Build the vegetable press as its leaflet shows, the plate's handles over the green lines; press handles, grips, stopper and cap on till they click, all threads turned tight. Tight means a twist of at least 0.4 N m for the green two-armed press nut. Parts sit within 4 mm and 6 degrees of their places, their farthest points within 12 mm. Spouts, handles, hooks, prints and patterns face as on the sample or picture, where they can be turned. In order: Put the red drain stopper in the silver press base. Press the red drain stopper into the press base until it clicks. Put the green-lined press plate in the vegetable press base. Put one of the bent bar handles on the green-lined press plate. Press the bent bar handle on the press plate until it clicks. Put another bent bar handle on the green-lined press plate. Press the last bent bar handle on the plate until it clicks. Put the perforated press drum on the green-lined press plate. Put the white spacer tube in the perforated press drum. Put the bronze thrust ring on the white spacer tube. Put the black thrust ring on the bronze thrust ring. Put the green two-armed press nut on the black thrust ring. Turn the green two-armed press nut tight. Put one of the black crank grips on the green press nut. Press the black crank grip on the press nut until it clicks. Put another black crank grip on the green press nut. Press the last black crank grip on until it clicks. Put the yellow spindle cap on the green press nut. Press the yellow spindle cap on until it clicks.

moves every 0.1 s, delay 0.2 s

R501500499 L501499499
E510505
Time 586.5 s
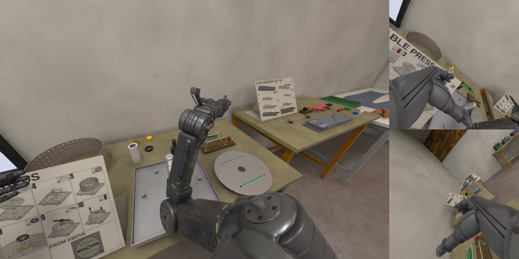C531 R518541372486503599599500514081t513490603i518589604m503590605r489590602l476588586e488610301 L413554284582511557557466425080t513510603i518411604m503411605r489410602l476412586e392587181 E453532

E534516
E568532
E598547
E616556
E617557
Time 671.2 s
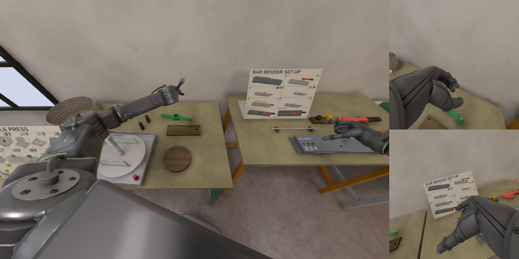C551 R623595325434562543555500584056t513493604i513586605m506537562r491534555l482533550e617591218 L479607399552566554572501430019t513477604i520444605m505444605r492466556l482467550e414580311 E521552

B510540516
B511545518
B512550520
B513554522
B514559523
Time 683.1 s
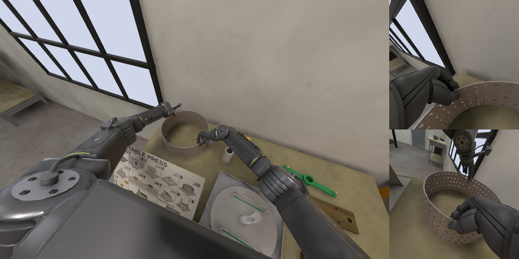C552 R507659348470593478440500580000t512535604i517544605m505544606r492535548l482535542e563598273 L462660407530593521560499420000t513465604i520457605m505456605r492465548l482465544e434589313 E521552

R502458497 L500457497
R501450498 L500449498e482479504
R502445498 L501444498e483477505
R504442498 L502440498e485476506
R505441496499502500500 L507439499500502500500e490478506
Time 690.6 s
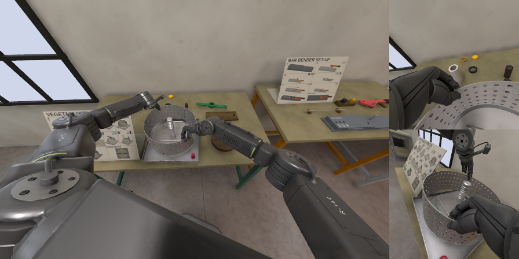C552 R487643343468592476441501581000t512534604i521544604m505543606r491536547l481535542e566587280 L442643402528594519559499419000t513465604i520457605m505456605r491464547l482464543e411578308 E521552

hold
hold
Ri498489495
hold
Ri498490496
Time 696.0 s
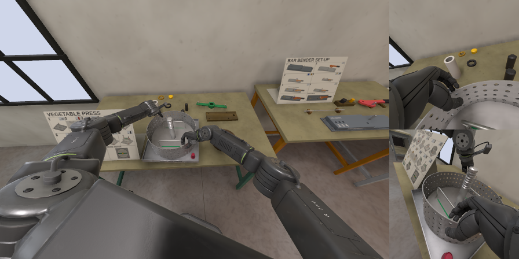C551 R487655344467591475441501581021t512523604i520555606m505556606r491534555l482533550e558593278 L442655402527594518559498419020t513477604i520444605m506444605r491467556l481466549e417584310 E521552

R501450497 L505460495500505499500t500512500i500488500m500488500e482480498
R501441497 L508461491500511497500e479479496
R501436497 L512463489500516495500e479479494
R500434498 L515467486500520493500
R500435498 L516468486501522492500
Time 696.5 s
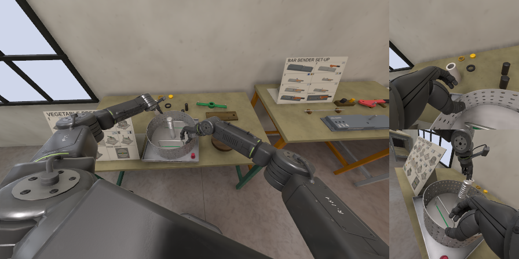C551 R487640344467591476441501581020t512523604i520555606m505556606r491534555l482533550e565586282 L443643401529594517555498416041t512487605i520433605m506433605r491467556l481466549e411578308 E521552

R500442498 L517469485501523492500
R501453498 L517468486501523492500
R501470498 L518468486500523492500
R501484498 L518468486500523492500
L518468486500523492500
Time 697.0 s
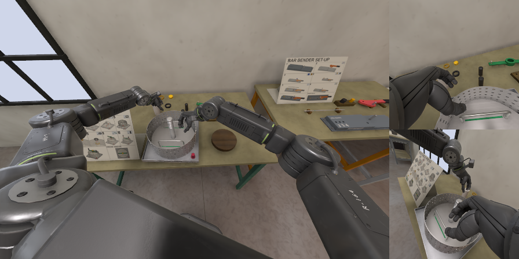C551 R487615343468591476441501581020t512523604i520555606m505556606r491534555l482533550e571574285 L450630396542590507527495404044t512489604i520432605m506432605r491467556l481466549e403571305 E521552

L518468486501523492500
L518468486501523492500
L518468486501523492500
L518468486500523492500
L519468486500523492500
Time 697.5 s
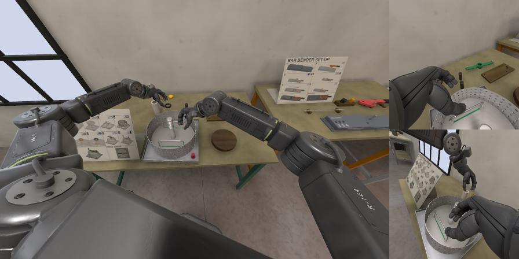C551 R487611343467591475441501581020t512523604i520555606m505556606r491534555l482533550e572573286 L457619391551586494498494400044t512489604i520432605m506432605r491467556l481466549e400568303 E521552

L519469486500523492500
L519469486501523493500
L518470486501522493500
L516472487501520493500
L512480490500514495500
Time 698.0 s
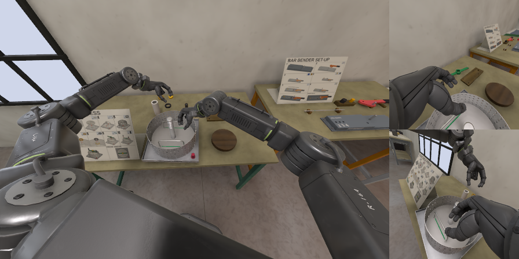C551 R487612343467591475441501581020t512523604i520555606m505556606r491534555l482533550e572573286 L465605385555580475463497407044t512489604i520432605m506432605r491467556l481466549e402568305 E521552

hold
L503495496
R500499498
hold
hold
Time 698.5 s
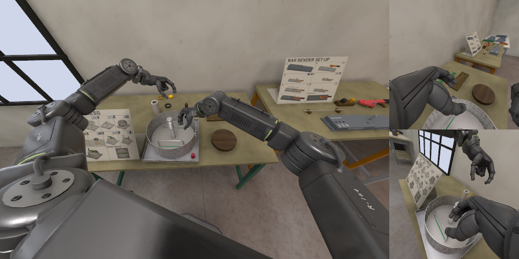C551 R487612343467591475441501581020t512523604i520555606m505556606r491534555l482533550e572573286 L469598382554576465446500416044t512489604i520432605m506432605r491467556l481466549e405568308 E521552

hold
hold
R501500499 L501500498
hold
L501500498
R501499498
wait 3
B504503501
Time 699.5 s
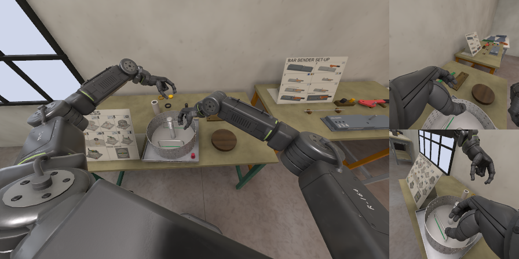C551 R487612343467591475441501581020t512523604i520555606m505556606r491534555l482533550e572573286 L469598381554576465446500416044t512489604i520432605m506432605r491467556l481466549e405568308 E521552

B510509502
B516516504
L498502503 B523522506
B530528508
B535533509
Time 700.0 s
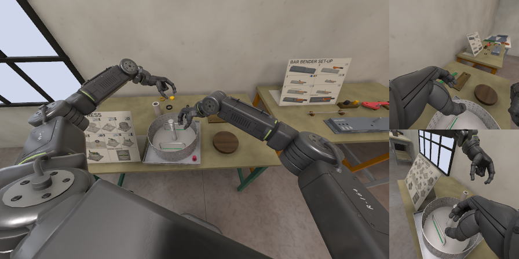C551 R486611344467591476441500581020t512523604i520555606m505556606r491534555l482533550e571573286 L469597382554577466446500416044t512489604i520432605m506432605r491467556l481466549e405568308 E521552

B539537510
B543541511
B546544513
B548546513
B550547513
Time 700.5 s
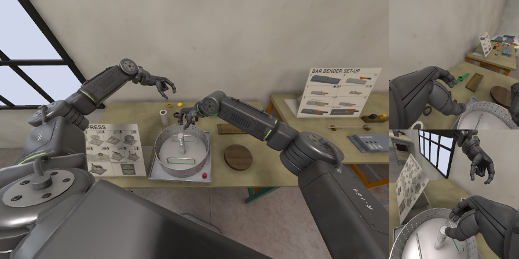C551 R486612344467591475441501581020t512523604i520555606m505556606r491534555l482533550e573573283 L469598382554576465446500416044t512489604i520432605m506432605r491467556l481466549e407568306 E521552

B551548513
B550547513
B548546513
B545543512
B542540511
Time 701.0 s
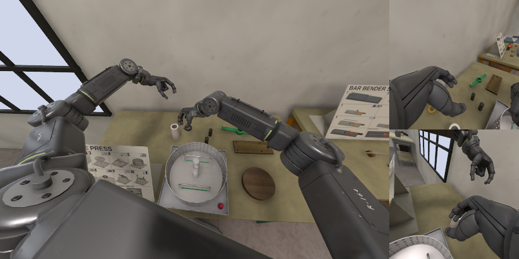C551 R487612343467591475441501581020t512523604i520555606m505556606r491534555l482533550e572573285 L469598381554576465446500416044t512489604i520432605m506432605r491467556l481466549e405568307 E521552

B537536510
B533531509
B527525507
B521520505
B514514504
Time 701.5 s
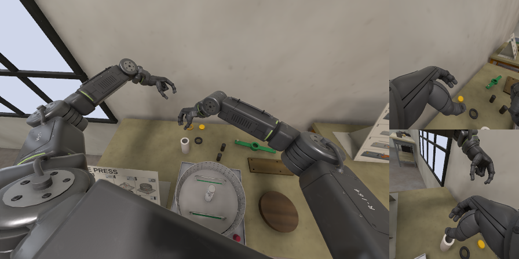C552 R487612343467591475441501581020t512523604i520555606m505556606r491534555l482533550e574573283 L469598381554576465446500416044t512489604i520432605m506432605r491467556l481466549e406568305 E521552

B508507502
hold
hold
hold
hold
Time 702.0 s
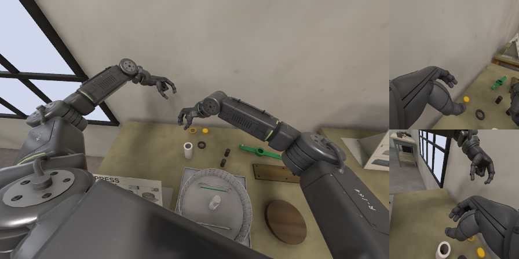C552 R487612343467591475441501581020t512523604i520555606m505556606r491534555l482533550e573573285 L469598381554576465446500416044t512489604i520432605m506432605r491467556l481466549e405568307 E521552

hold
R502510500500503501500t500498500i500503500m500503500
R505521499500507501500t500492500i500509500m500508500
R509535498499512502500t500487500i500514500m500513500
R511546499499516503500t500483500i500517500m500516500
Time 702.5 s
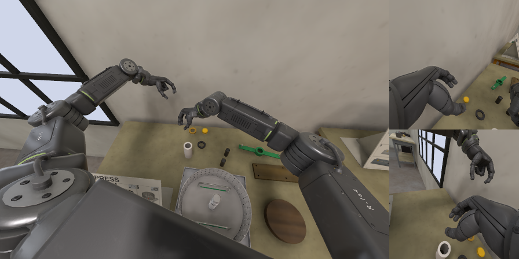C551 R487612343467591476442501581021t512522604i520556606m505557606r491534555l482533550e572573285 L469598382554576465446500416044t512489604i520432605m506432605r491467556l481466549e405568308 E521552

R511553500499519504500t500486500i500513500m500513500
R511556500499520504500
R510553500499520504500
R509548499499519504500e496529485
R507543499500514503500e493523488
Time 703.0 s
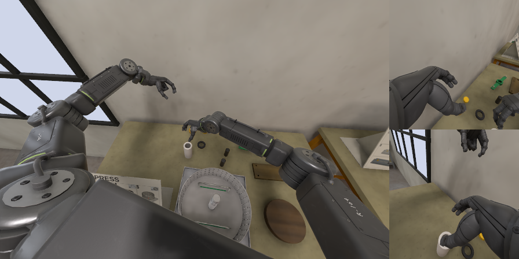C551 R491633345457589483463500593061t512503604i520576606m505576606r491534555l482533550e574584281 L469598382554576465446500416044t512489604i520432605m506432605r491467556l481466549e405568308 E521552

R506539499
R504535499500504500500
R502530499500502500500
R501520498
R501510498 L501499498
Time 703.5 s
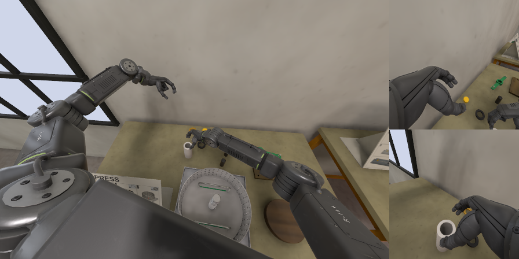C551 R493650345453587489478500598062t512502604i520576606m505576606r491534555l482533550e571593276 L469598382554576465446500416044t512489604i520432605m506432605r491467556l481466549e405568308 E521552

hold
hold
hold
R498505500
R496511501
R495515501
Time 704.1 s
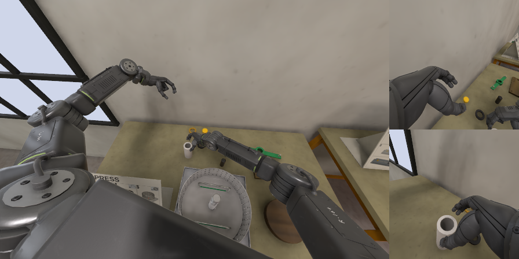C551 R493654345452587489479500598062t512502604i520576606m505576606r491534555l482533550e570596275 L469598382554576465446500416044t512489604i520432605m506432605r491467556l481466549e405568308 E521552

R496515500t500503500i500499500m500497500
R496514498t500506500i500497500m500495500
R497513497
R498509497t500505500i500497500m500495500
Rt500505500i500497500m500495500
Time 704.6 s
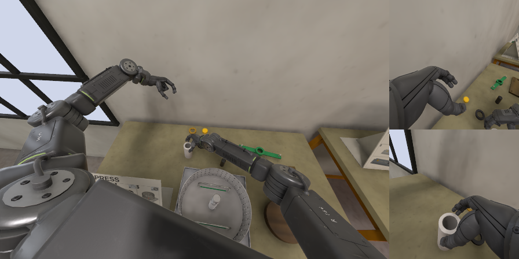C551 R491659346452587489479500598060t512503604i520576606m505575606r491534555l482533550e565597274 L469598382554576465446500416044t512489604i520432605m506432605r491467556l481466549e405568308 E521552

Ri500497500m500495500
Rt500504500i500497500m500500499
Rt500499500i500496500
hold
Rt500499500i500496500
Rt501505500i500499500m500498500
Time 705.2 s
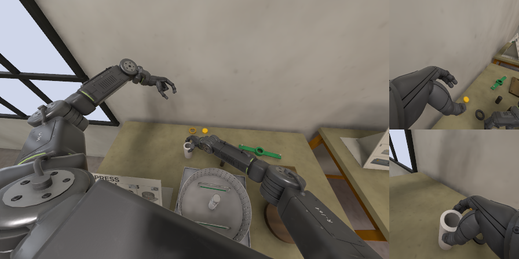C551 R491663346452587489479500598047t512510604i520570606m505570605r491534555l482533550e563598274 L469598382554576465446500416044t512489604i520432605m506432605r491467556l481466549e405568308 E521552

Rt501514498i500495499m500494499r500500498l501500498
Rt502521497i499492499m500491499
R501495498t501521496i499490498m500490498r500500497
R501487499t501521496i499488498m500488498l500500498
R500475499500499500500i499487498r500500498
R500462499500497500500t502521496i499488499r500500498l500500498e516484508
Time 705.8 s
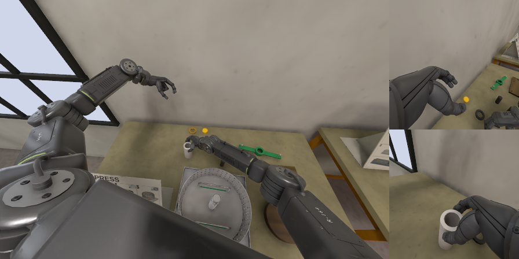C551 R491663345453587489479500598043t512513604i520568605m505569605r491534553l482533548e563598274 L469598382554576465446500416044t512489604i520432605m506432605r491467556l481466549e405568308 E521552

R502451494500496500500r500500498l501501498e523480509
R505444487500494500500e531477507
R509444477500490500500r500501498l500501498e536477503
R513449468500485500500e539476500
R517455459500480500500e541476496
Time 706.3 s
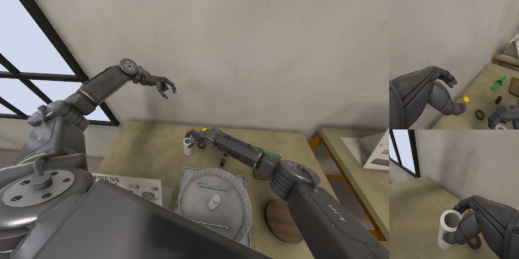C551 R491648344453588488475500597043t512512604i520567606m505568605r492534550l482534545e571593276 L469598381554576465446500416044t512489604i520432605m506432605r491467556l481466549e405568308 E521552

R520460451499477500500r500501498l500501498e543476492
R521462446499476501500e542477488
R523463443499476501500
R523463443499476501500
R523463442499476500500
